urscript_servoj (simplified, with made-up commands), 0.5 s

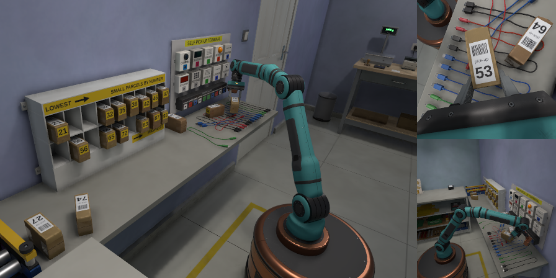R joints 55 30 68 12 107 26, 554 -624 96, -8 47 -88, 99 17 0, 52. Base. Camera 387 1201 728, 15 -88 -46, -97 -21 9
servoj([0.9596, 0.5237, 1.1901, 0.2166, 1.8687, 0.4575])
rq_move(135)
set_base([0.000, 0.000, 0.0000])

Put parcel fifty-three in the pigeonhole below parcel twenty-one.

servoj([0.8157, 0.3526, 1.4045, 0.0834, 1.8594, 0.1790])
rq_move(143)
set_base([0.000, 0.000, -0.0001])
